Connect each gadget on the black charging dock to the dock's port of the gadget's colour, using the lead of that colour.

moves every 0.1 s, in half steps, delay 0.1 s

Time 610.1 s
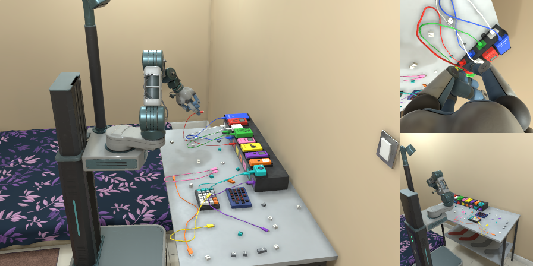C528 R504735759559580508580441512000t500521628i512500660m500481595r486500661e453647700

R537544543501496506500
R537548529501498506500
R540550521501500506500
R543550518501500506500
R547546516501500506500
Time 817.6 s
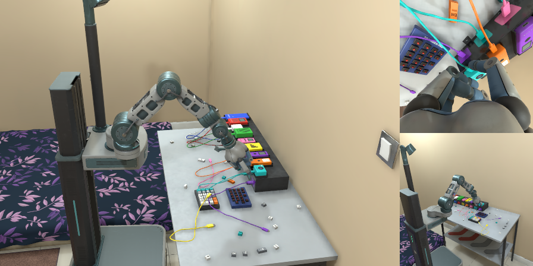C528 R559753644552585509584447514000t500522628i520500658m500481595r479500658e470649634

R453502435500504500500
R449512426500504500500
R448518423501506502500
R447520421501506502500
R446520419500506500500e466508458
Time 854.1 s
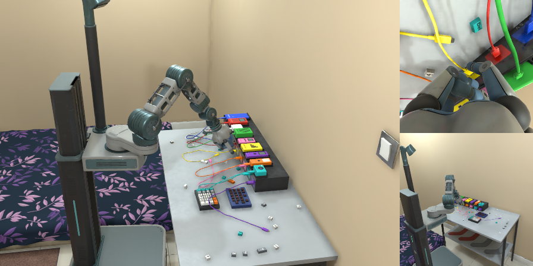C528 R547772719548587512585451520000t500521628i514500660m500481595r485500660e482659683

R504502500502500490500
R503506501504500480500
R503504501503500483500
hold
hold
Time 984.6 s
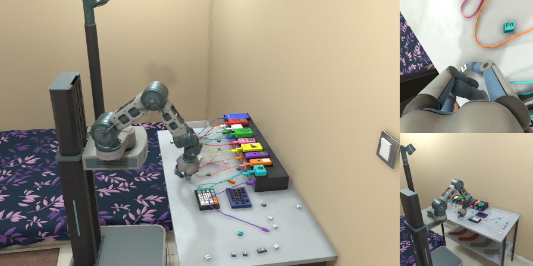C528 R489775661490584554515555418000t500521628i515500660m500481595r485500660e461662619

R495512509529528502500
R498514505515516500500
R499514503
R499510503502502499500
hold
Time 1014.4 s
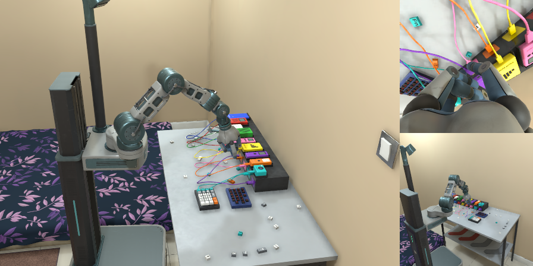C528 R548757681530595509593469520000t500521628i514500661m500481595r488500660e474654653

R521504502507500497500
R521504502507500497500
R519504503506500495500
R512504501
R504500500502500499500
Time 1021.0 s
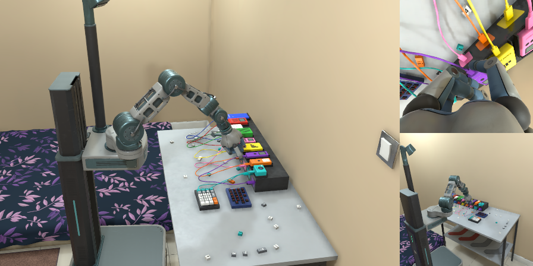C528 R554759682549587510585450515000t500521628i520500658m500481595r480500657e472655654

hold
hold
R500500500
Ri492500500r508500500
hold
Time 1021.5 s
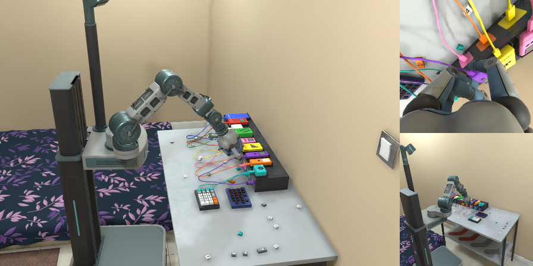C528 R554760682552585510584447515000t500521628i520500658m500481595r480500657e471656655

Ri491500500r508500500
Ri494500500r506500500
hold
hold
Rr502500500
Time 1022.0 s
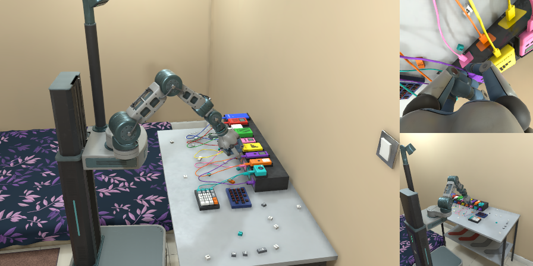C528 R553760682552585510584447515000t500521628i511500658m500481595r489500658e471656654

Ri497500499r503500499
Ri496500498r504500499
Ri495500497r505500498
Ri494500496r506500497
Ri493500495
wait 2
R505500502500502500500
R508502503
R511500504499502498500
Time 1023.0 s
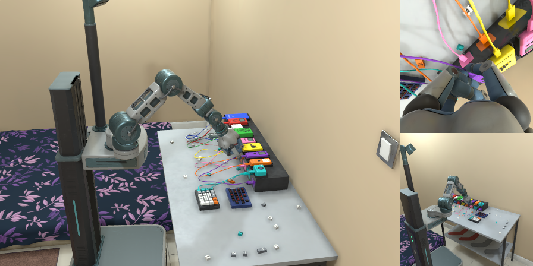C528 R554760682551585509584448514000t500521628i511500657m500481595r491500657e472656655

R513500505
R515500504
R520498504i497500501r499500501
Ri496500501
Ri493500500
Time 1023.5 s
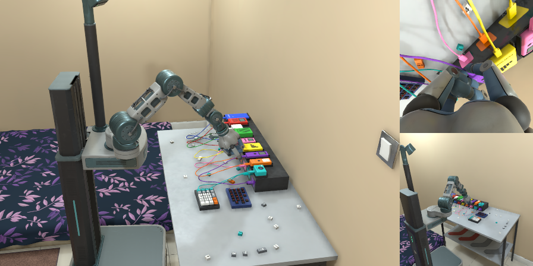C528 R555760682551586509584448514000t500521628i510500657m500481595r490500658e473656655

Rr501500500
Rr503500498
Ri496500498r505500497
R508498499
R503498497
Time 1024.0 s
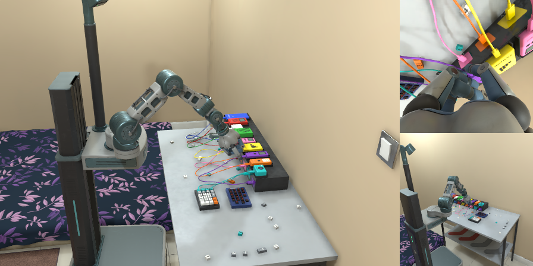C528 R554760683551585509584448514000t500521628i508500658m500481595r488500659e472656655

R501500497
R502500499500500500500i502500499r504500499
Ri505500500r506500498
Ri508500501r508500497
Ri506500500r509500496
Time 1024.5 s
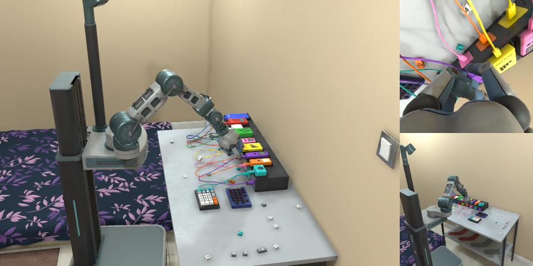C528 R554760682551585509584448514000t500521628i512500658m500481595r490500658e472656655

Ri509500500r491500500
Ri508500500r491500501
Ri507500500r491500501
Ri501500500r491500501
R500500500i498500499r495500500
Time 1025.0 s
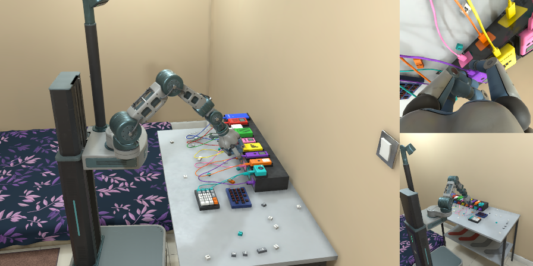C528 R554760682552585509584448514000t500521628i522500659m500481595r484500658e472656655

hold
hold
hold
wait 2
R490480498
R479458496
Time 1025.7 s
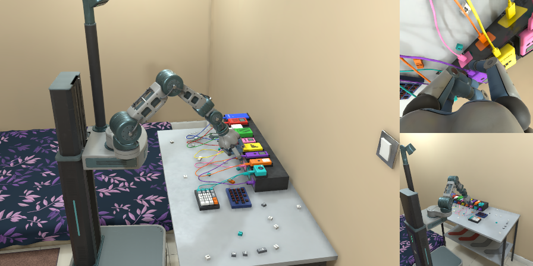C528 R554759682552585509584448514000t500521628i520500658m500481595r480500658e471655655

R460448494499500503500
R445450490498500505500
R429450488498500510500
R417450487499500512500
R412452485499500512500
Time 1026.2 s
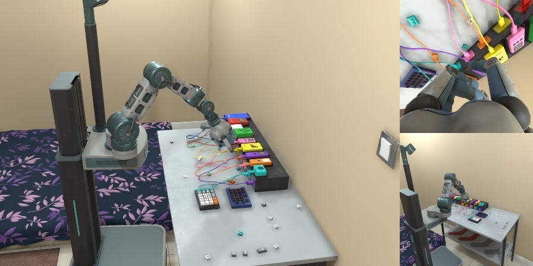C528 R538745680547588508587452515000t500521628i520500658m500481595r480500658e456644650

R411454483499500512500e422468469
R409452484497500512500
R410452486498500514500
R415454488498500514500
R424460486499500512500
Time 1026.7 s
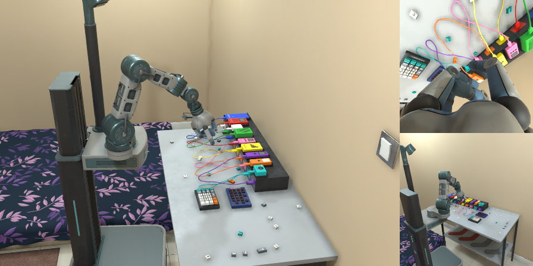C528 R514732676538592507591461515000t500521628i520500658m500481595r480500658e436635641

R440468490498500510500
R460478494
R481490497
R493498499499500503500
hold
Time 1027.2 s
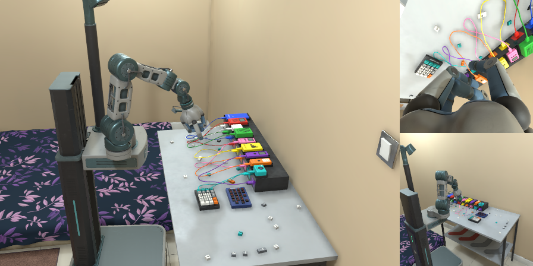C528 R505727674534594506592465516000t500521628i520500658m500481595r480500658e428634637

hold
hold
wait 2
Ri508500499
Ri515500503
Ri521500506
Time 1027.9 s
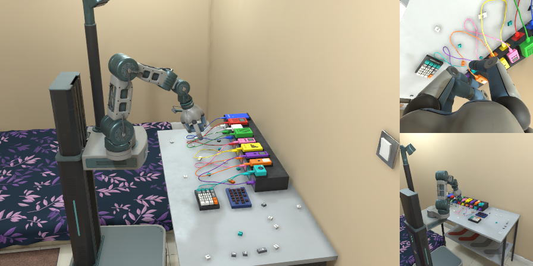C528 R505728674534594505593466516000t500521628i525500658m500481595r480500658e428634637

Ri521500505
Ri521500503
Ri520500501
Ri519500500
Ri518500499
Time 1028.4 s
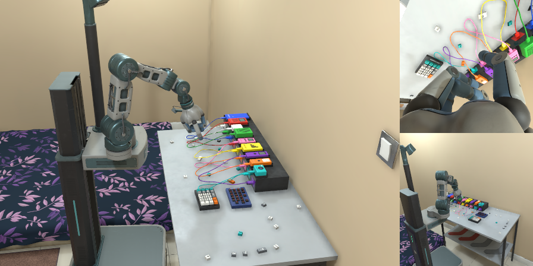C528 R505728674534594505593466516000t500521628i555500663m500481595r480500658e428634637

Ri516500498
Ri515500497
Ri514500497
Ri514500496
R503500501
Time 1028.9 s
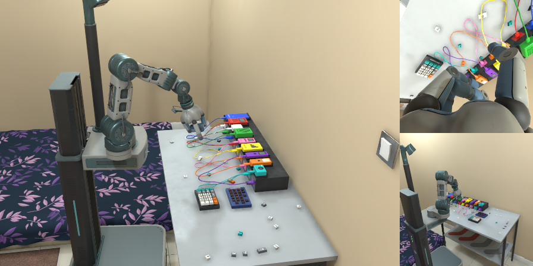C528 R505728674534594505593466516000t500521628i577500660m500481595r480500658e428634637

R516508510495504504500
R533518520489510509500
R552528532482514515500
R563534537477516517500
R569538541476518520500
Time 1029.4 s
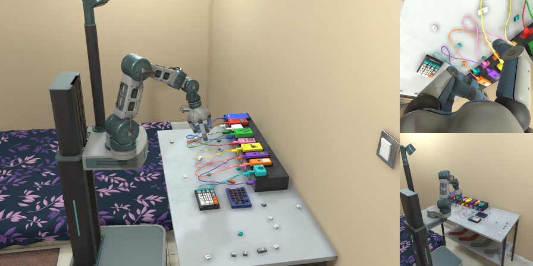C528 R515733679524597492597477511000t500521628i583500658m500481595r480500658e446638649

R572540542474518520500
R571542540475518522500e620564601
R567544538477518521500e616570601
R556548532481516517500
R542550525486512513500
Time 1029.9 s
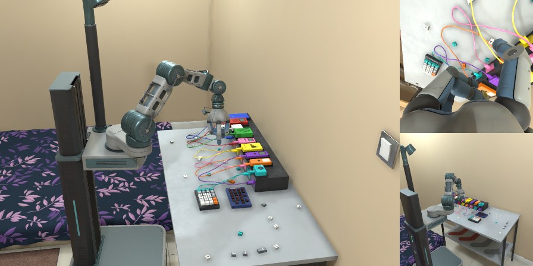C528 R532744689501595470600498497000t500521628i583500658m500481595r480500658e477654674

R528556514492506506500
R519560507
R512562501
R506560499
R504552498
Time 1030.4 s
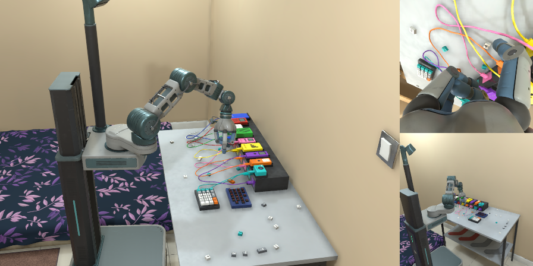C528 R536760691497594466600501494000t500521628i583500658m500481595r480500658e486664681

R502540499
R502522499
hold
hold
hold
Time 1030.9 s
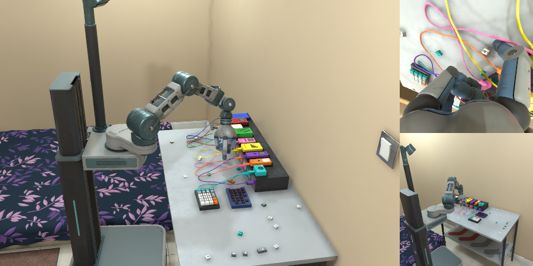C528 R537766691498594466600500494000t500521628i583500658m500481595r480500658e488666682

hold
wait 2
R498510490e499510494
R498522481
R498524481
R499520487
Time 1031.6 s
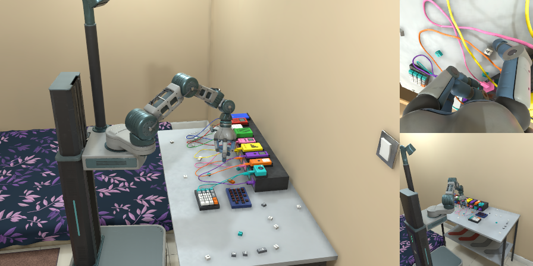C528 R536769688498594466600500494000t500521628i583500658m500481595r480500658e488668680

R498512490
R500506489
R500502491
R499500492
R499498492
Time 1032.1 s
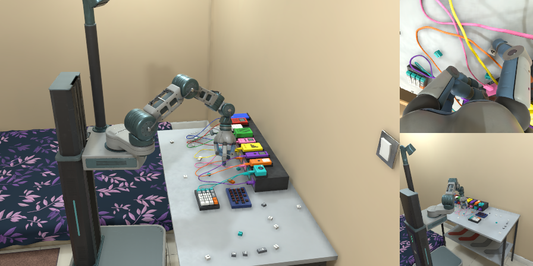C528 R536771685498594466600500494000t500521628i583500658m500481595r480500658e488669679

R498498490
R499500492
R498500495
R500498500
R501496508
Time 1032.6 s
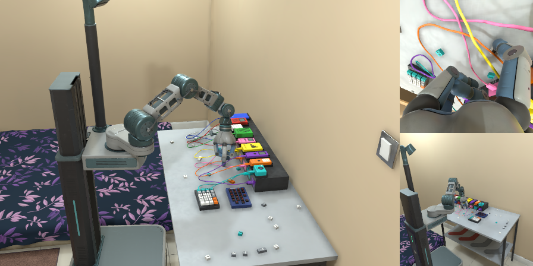C528 R536771684498594466600500494000t500521628i583500658m500481595r480500658e487668678

R501486513
R500478511
R501472506
R500474504
R499484503
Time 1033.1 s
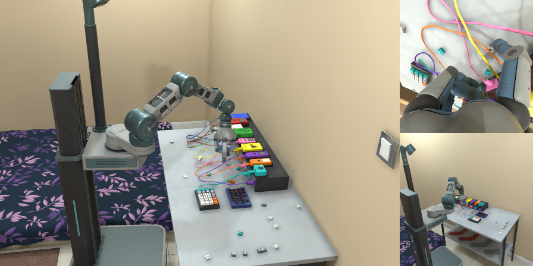C528 R536765686498594466600500494000t500521628i583500658m500481595r480500658e486665678

hold
hold
hold
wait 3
R500478500
R498454501500502500500
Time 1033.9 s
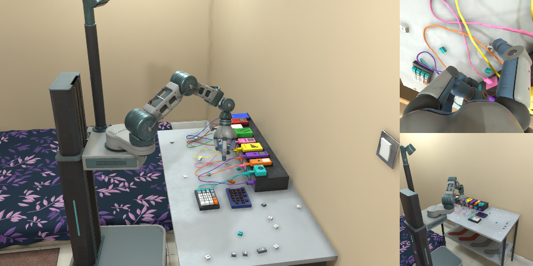C528 R536763686498594466600500495000t500521628i583500658m500481595r480500658e486664678

R498436501
R496428502
R492426501498500501500
R483426501499498498500
R468434497506494493500e448460467
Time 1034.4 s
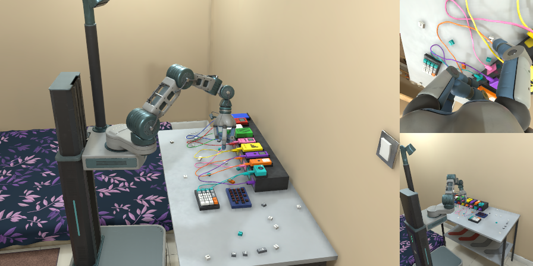C528 R534744687499594467600499495000t500521628i583500658m500481595r480500658e481654676

R453444493513488485500e417454439
R436450489520484480500e396450420
R427454493521482479500
R422458493523482479500
R424460493524482480500
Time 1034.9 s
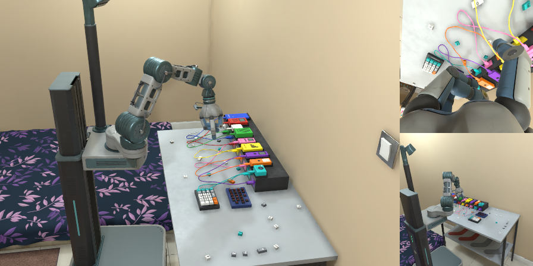C528 R518731685520597484598481507000t500521628i583500658m500481595r480500658e453641656

R426460492525482482500
R433464493522484486500
R448472493517488490500
R464482494512490492500
R481490497507494497500
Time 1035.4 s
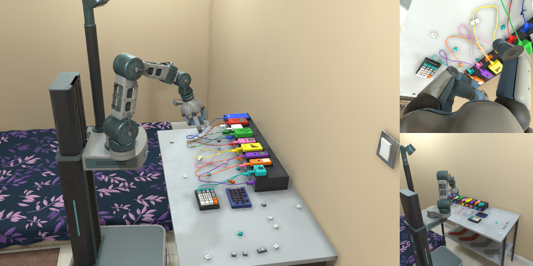C528 R503723684534594504593466515000t500521628i583500658m500481595r480500658e430634639

hold
hold
hold
Rt500500503i500500502m500497505r492500499
Rt500485519m500501510r491500500
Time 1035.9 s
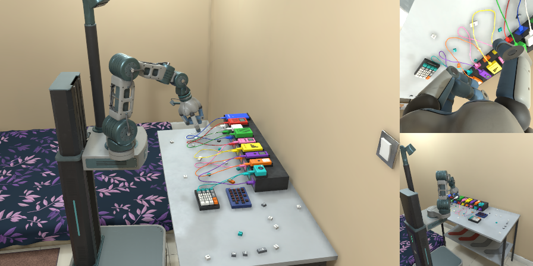C528 R502722684534594506593466516000t500521629i583500658m500481595r479500658e429634638

Rt500472524i501500501m500506515r479500505
Rt500479514i505500500m500506516r479500505
Rt500479509i506500499m500507515r479500503
Rt500465514i506500499m500509515r479500502
Rt500465514i506500499m500510515r478500501
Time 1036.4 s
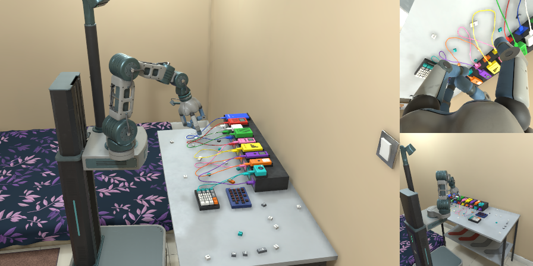C528 R502722684533594505593466516000t500487655i588500659m500488615r452500662e429634638

Rt500463510i505500499m500511514r478500499
Rt500461503m500512513r478500498
Rt500461499m500513513r479500497
Rt500461495m500514512
Rt500470492m500515511r488500498
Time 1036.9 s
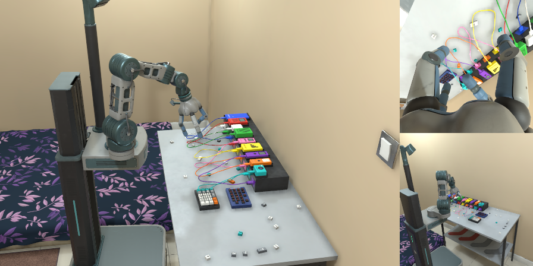C528 R502722684533594505593466516061t500425663i593500658m500505635r421500661e429634638

Rt500481494m500516510r490500498
Rm500516510r491500499
Rm500517508r492500498
Rm500518507r494500498
Rm500518506
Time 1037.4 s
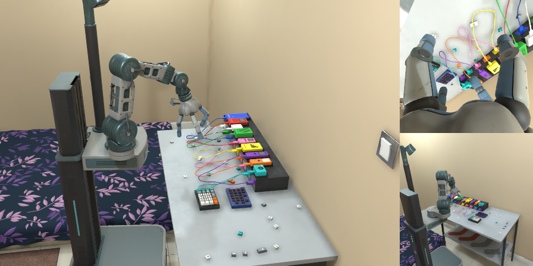C528 R502722684533594505593466516103t500406657i594500658m500528648r409500658e429634638

Rm500519505
Rm500517504
Rm500513503
Rm500510503
Rm500508503
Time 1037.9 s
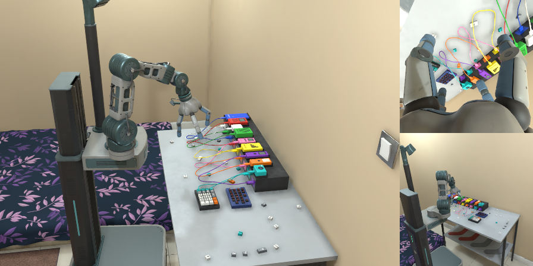C528 R502722684533594505593466516125t500406657i594500658m500551654r407500657e429634638

Rm500507503
Rm500507502
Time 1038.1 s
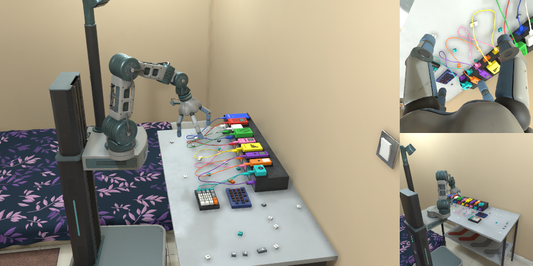C528 R502722684533594505593466516130t500406657i594500658m500555656r407500657e429634638

Rm500507502
Rm500507502
Rm500507502
Rm500507501
Rm500507501
Rm500507501
Rm500507501
Rm500507500
Rm500507500
Rm500507500
Rm500507500
Rm500507500
Rm500507499
Rm500507499
Rm500508498
Rm500507498
Rm500506499
done
